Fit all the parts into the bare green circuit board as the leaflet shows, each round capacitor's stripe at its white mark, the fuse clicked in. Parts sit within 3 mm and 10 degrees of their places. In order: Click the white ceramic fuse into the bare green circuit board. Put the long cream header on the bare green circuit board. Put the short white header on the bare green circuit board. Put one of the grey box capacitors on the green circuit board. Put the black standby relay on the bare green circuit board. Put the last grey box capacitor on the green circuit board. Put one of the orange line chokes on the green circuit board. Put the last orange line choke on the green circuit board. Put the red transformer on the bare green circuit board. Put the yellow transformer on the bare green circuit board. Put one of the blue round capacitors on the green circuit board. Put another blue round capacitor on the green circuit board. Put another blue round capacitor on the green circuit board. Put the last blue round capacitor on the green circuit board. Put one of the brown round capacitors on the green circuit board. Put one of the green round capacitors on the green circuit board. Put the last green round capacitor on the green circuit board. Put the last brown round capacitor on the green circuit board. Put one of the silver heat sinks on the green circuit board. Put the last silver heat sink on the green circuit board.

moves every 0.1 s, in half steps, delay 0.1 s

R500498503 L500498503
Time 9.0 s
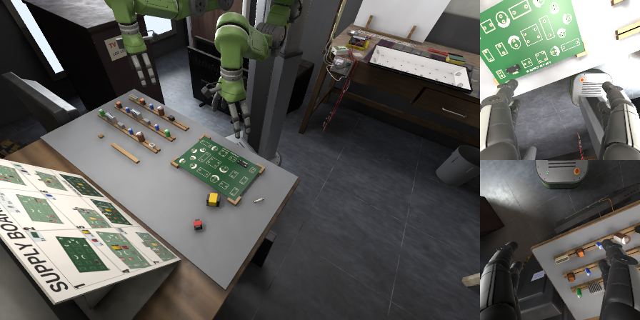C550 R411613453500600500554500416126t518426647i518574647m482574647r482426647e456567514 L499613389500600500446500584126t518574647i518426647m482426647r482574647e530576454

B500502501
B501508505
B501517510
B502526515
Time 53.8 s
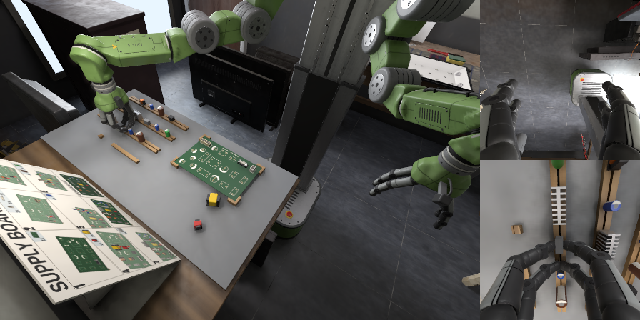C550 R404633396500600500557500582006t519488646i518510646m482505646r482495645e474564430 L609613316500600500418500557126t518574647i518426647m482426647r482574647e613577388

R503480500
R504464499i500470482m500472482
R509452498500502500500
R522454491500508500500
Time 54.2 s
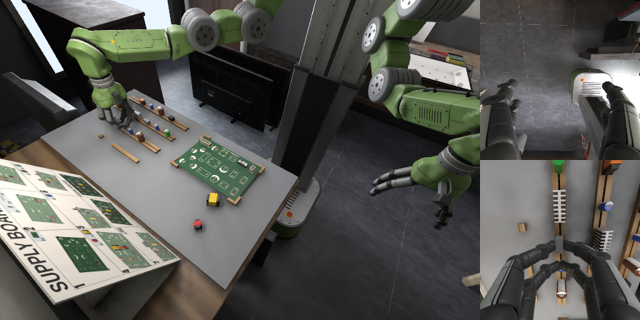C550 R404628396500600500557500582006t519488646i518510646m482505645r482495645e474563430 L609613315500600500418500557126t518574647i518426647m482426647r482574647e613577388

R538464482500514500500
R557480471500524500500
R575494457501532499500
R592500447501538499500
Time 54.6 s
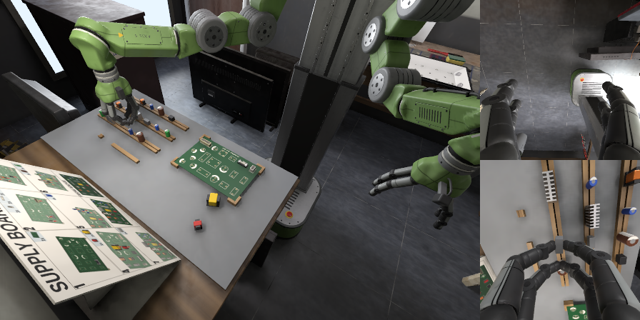C550 R414622391499600500568501574006t519488645i518510646m482505645r482495645e480563429 L609613316500600500418500557126t518574647i518426647m482426647r482574647e613577388

R605498441500544500500
R614500438499548499500
R618500437500550497500
R618500437500550497500
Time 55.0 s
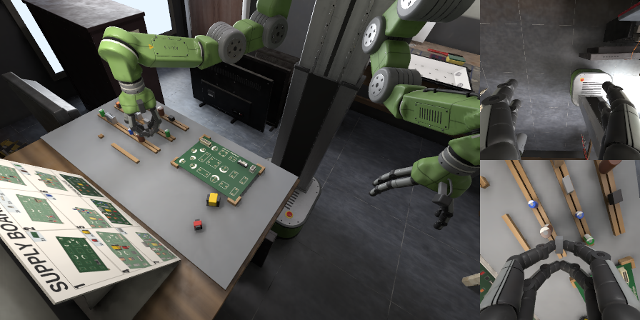C550 R436622379499600500588501548006t519488645i518510646m482505645r482495645e494570427 L610613315500600500418500557126t518574647i518426647m482426647r482574647e613577388

R615500437500550497500
R614502438500550497500
R614500438500550497500
R615500440499550499500
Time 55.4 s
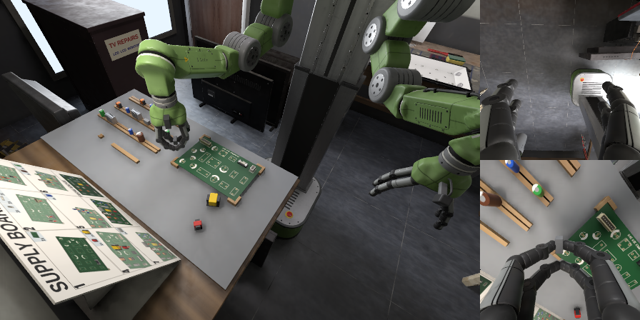C550 R460622365499600500599501513006t519488645i518510646m482505645r482495645e506575425 L610613315500600500418500557126t518574647i518426647m482426647r482574647e613577388

R615500440499550499500
R615500443499550499500
R614500444500548497500
R606500448500546497500
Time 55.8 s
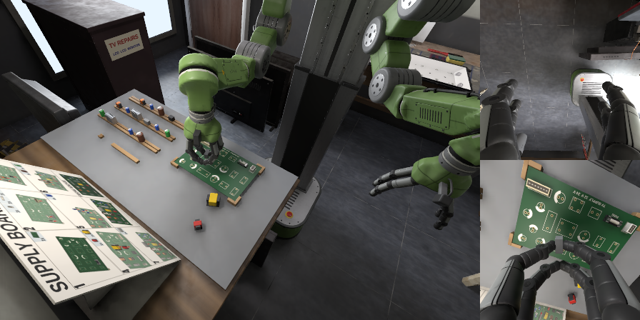C550 R484622353499600500597501476006t519488645i518510646m482505645r482495645e515579421 L610613315500600500418500557126t518574647i518426647m482426647r482574647e613577388

R596500451499542499500
R581506462499534499500
R563514471499528499500
R541522482499518499500
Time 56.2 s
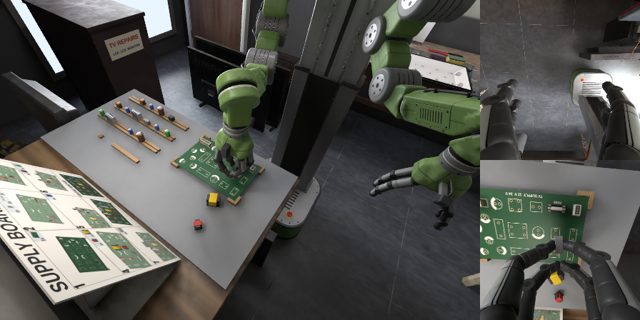C550 R504623343500600501586501450006t519488645i518510646m482505645r482495645e521581415 L610613315500600500418500557126t518574647i518426647m482426647r482574647e613577388

R525528491499510499500
R511528498
R503520500499502499500
R500512503
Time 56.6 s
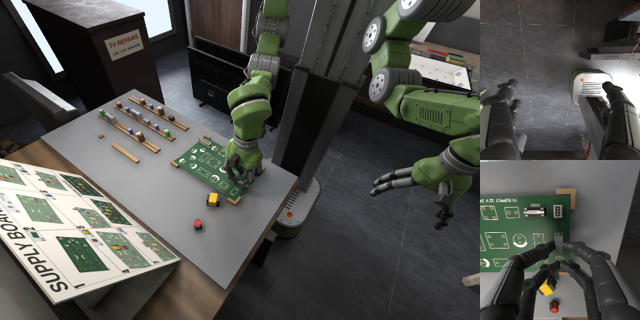C550 R509629341500600501583500444006t519488645i518510646m482505645r482495645e524585414 L610613315500600500418500557126t518574647i518426647m482426647r482574647e613577388

hold
R500500503
hold
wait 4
R496500504
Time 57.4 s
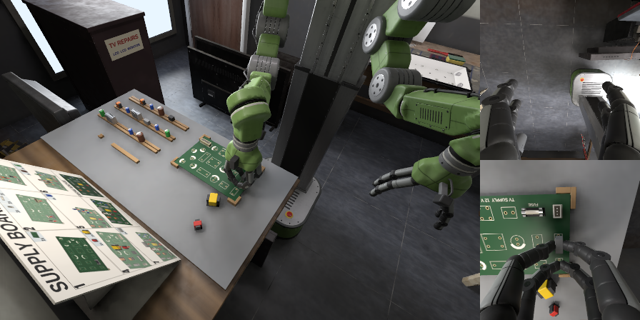C550 R509630341500600500582500443006t519488645i518510646m482505645r482495645e524586414 L610613315500600500418500557126t518574647i518426647m482426647r482574647e613577388

hold
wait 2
R500500503
R500502503499498501500
R499504501
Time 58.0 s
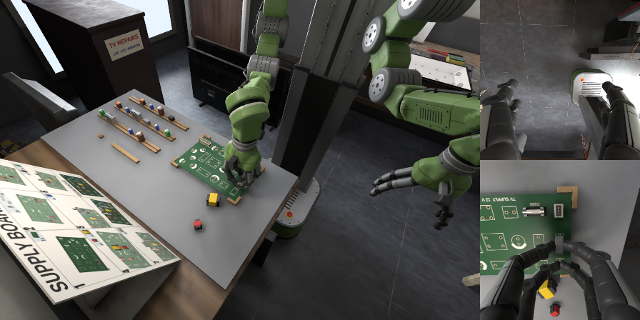C550 R508630341500600500582500443006t519488645i518510646m482505645r482495645e523586414 L610613315500600500418500557126t518574647i518426647m482426647r482574647e613577388

R500506503500498500500
R500506503
R500508503
R500506503
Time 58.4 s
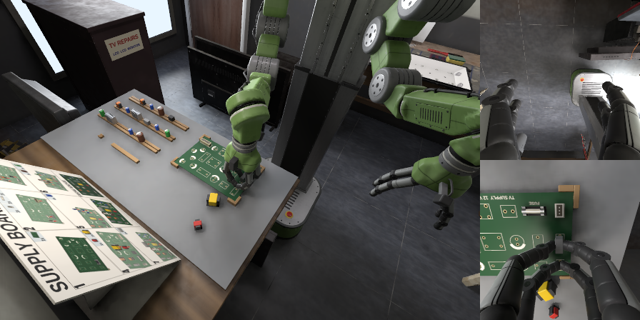C550 R508631341500600500583500445006t519489645i518510646m482505645r482495645e523586414 L610613315500600500418500557126t518574647i518426647m482426647r482574647e613577388

R500504503
hold
hold
Rt500516493i500476488m500478487r500521488
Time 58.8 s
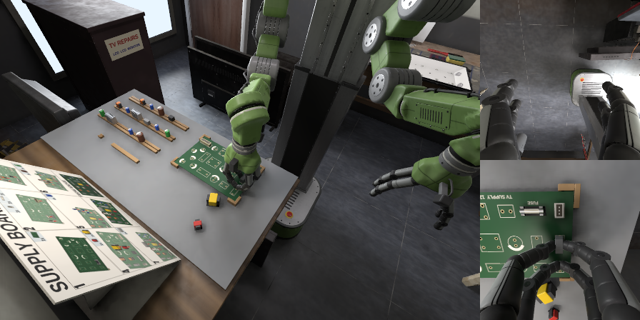C550 R508632341500600500583500445006t519489645i518510646m482505645r482495645e523587414 L610613315500600500418500557126t518574647i518426647m482426647r482574647e613577388

R500498503t500505498i500491497m500492497r500508497
Rt500499500i500501500m500501500r500499500
Rt500499500m500501500r500499500
Rt500498499i500501499m500501499r500499499
R499496501i500501499m500502499r500498499
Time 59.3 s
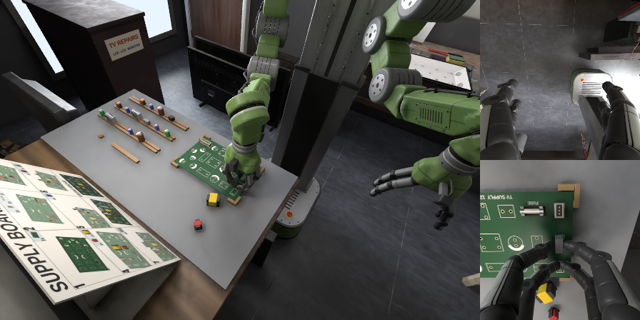C550 R508632341500600500583500445010t519487646i518512647m482507646r482493646e524587414 L610613315500600500418500557126t518574647i518426647m482426647r482574647e613577388

R499490501t500496500i500503500m500503500r500497500
R500482503t500498500i500503500
R498474504t500494501i500506500m500511501r500490501
R494468508500496500500t500496501i500505500r500490501
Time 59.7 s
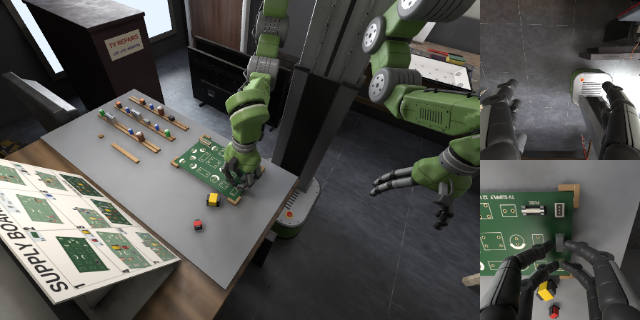C550 R508631341500600500583500445015t519483645i518515646m482509646r482490645e523586414 L610613315500600500418500557126t518574647i518426647m482426647r482574647e613577388

R484472515499490501500m500509501
R470484524496482504500i500502501
R451494538493470504500
R436496552490460504500i500501500r500499500e487508552
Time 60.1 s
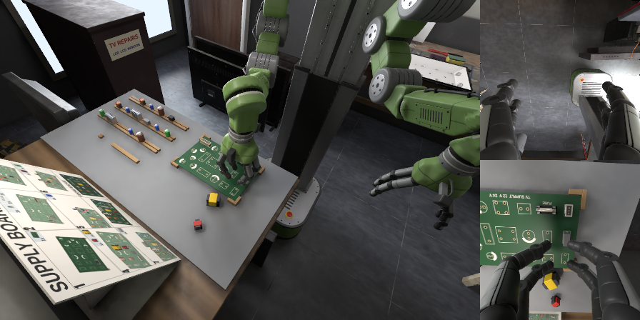C550 R504626343499600498587500451024t519480646i518519646m482519647r482481646e523585416 L610613315500600500418500557126t518574647i518426647m482426647r482574647e613577388

R421496568487450504500m500501500e485510564
R412498579486442505500e486514571
R407500588483438505500
R404496594483436502500
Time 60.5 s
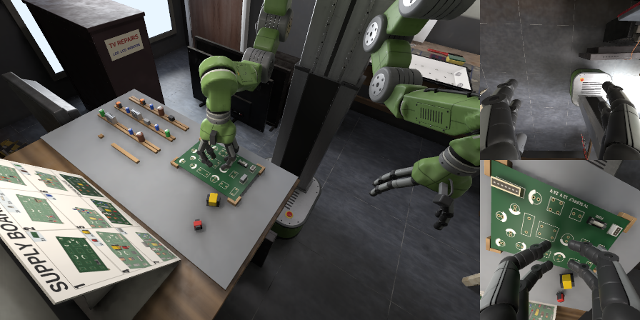C550 R488625356499599488599499484025t519479646i518520646m482520647r482480646e520587430 L610613315500600500418500557126t518574647i518426647m482426647r482574647e613576388

R408496601483436499500
R409498605483434496500
R413498610485434495500
R416498613485436495500
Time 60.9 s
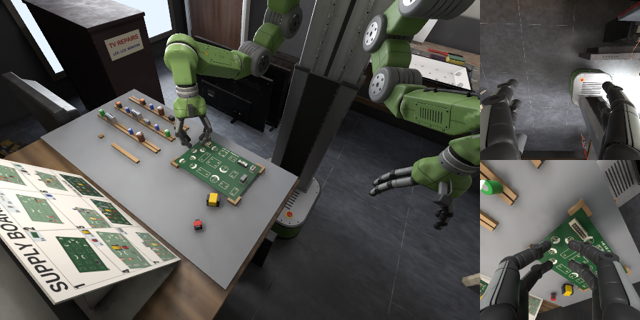C550 R469624376509597476595499531025t519479646i518520646m482520647r482480646e516587442 L610613315500600500418500557126t518574647i518426647m482426647r482574647e613577388

R423498612486440494500
R430498605489444491500
R443498589492454491500
R457498568495464494500
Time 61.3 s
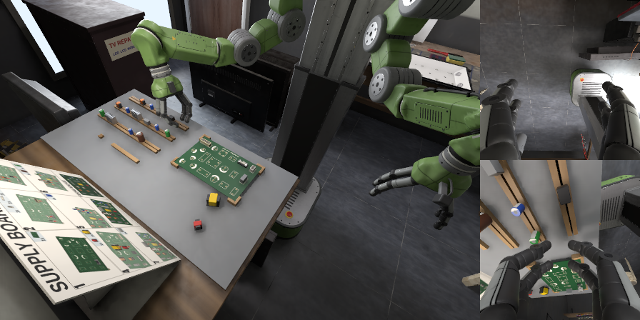C550 R452624399526593473572500569025t519479646i518520646m482520647r482480646e506579446 L610613315500600500418500557126t518574647i518426647m482426647r482574647e613577388

R472500547497476497500
R484502527499486499500
R495506512500492500500
R501508504
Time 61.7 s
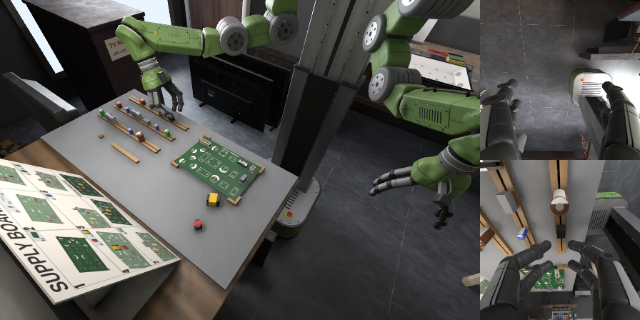C550 R445624410535590475558500582025t519479646i518520646m482520647r482480646e498572447 L609613316500600500418500557126t518574647i518426647m482426647r482574647e613577388

R501506501
hold
hold
hold
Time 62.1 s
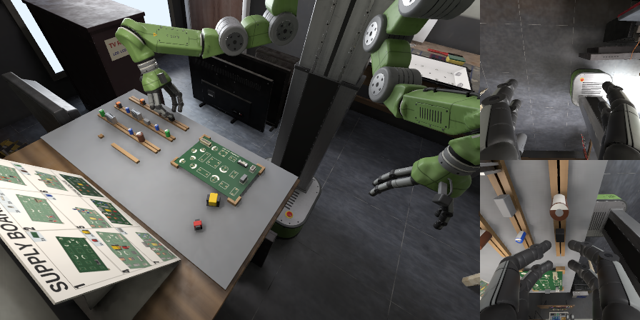C550 R445626411535590476556500583025t519479646i518520646m482520647r482480646e497573447 L609613316500600500418500557126t518574647i518426647m482426647r482574647e613577388

hold
hold
R504498499
hold
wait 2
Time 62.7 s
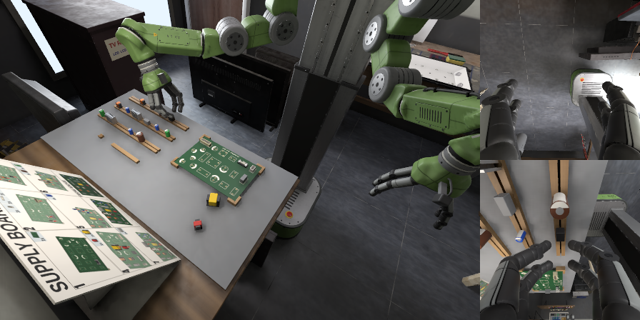C550 R445626410535591476557500583025t519479646i518520646m482520647r482480646e498573447 L610613315500600500418500557126t518574647i518426647m482426647r482574647e613577388

R501508501
R503516500500502500500
R503522500
R504522502t500502500i500498500m500497500r500502500
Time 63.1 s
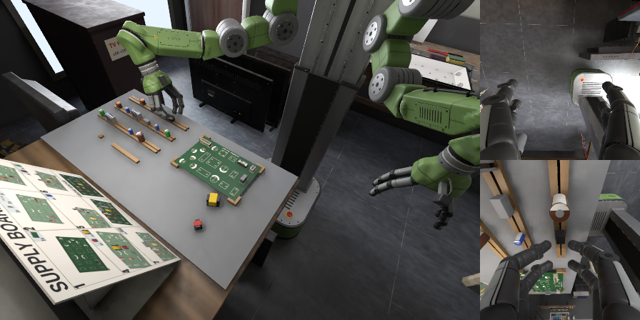C550 R446628410535590476557500582025t519479646i518520646m482520647r482480646e498574447 L610613315500600500418500557126t518574647i518426647m482426647r482574647e613577388

R501514501t500505500i500496500m500494500r500504500
R501508501i500496500
R501502501t500505500i500496500m500494499r500504500
Rt500505500i500496500m500494499r500504500
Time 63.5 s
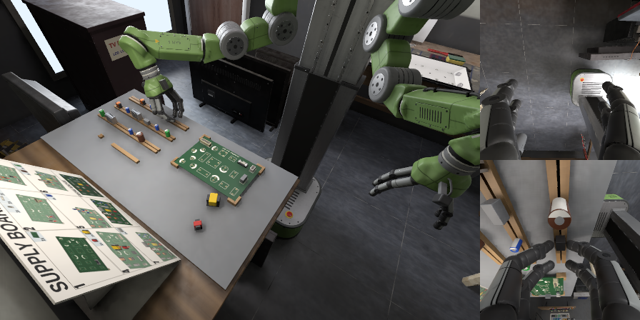C550 R446631410535590476557500582017t519484646i518517646m482515647r482483646e498576447 L610613315500600500418500557126t518574647i518426647m482426647r482574647e613577388

Rt500505500i500496500m500495500r500504500
Rt499500500i500499500m500496500r500504500
Ri500501500m500496501r500504501
Rm500495500r500504500
